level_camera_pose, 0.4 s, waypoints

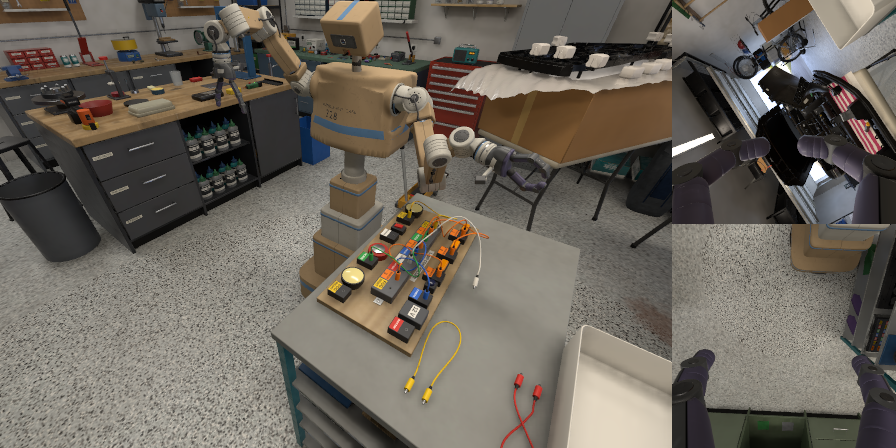R -394 328 1165, -1 100 -2, 81 0 -59, 126, tips 0 -74 146, 0 74 147. L 500 345 623, 61 9 -79, 35 86 37, 23, tips 0 20 130, 0 -20 131. Base. Camera 1551, 0 60 80, 100 0 0
R402582541499600498581500441126t500500500i500500500 L625586406561509421535586537023t500500500i500500500 B500500500

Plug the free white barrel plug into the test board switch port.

L615601406542524412580537548023
